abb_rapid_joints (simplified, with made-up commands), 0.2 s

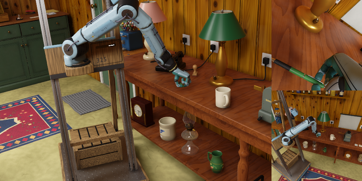R joints -45 55 33 113 38 -27 -62, 400 527 799, 5 0 -100, 23 97 1, 0, tips 17 35 106, 19 56 108, 6 44 65, -10 42 58, -22 41 52. Torso joints 636. Camera 2133 -206 1576, -90 23 -38, 28 96 -8
MoveAbsJ [-44.8,54.8,33.5,113.2,38.2,-27.3,-61.7], v10, fine, tool0;
g_MoveTo 0.2;
Set_thumb [17.2,34.9,106.4];
Set_index [18.6,55.7,107.6];
Set_middle [6.3,44.5,64.5];
Set_ring [-9.8,41.7,58.0];
Set_little [-21.7,40.6,52.4];
Set_torso [636.1];

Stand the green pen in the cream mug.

MoveAbsJ [-50.7,47.4,26.5,111.3,44.9,-25.0,-69.2], v300, fine, tool0;
g_MoveTo 0.0;
Set_thumb [17.6,38.6,104.8];
Set_index [18.8,53.0,106.5];
Set_middle [6.3,44.5,64.4];
Set_ring [-10.0,41.3,58.3];
Set_little [-21.3,40.6,52.2];
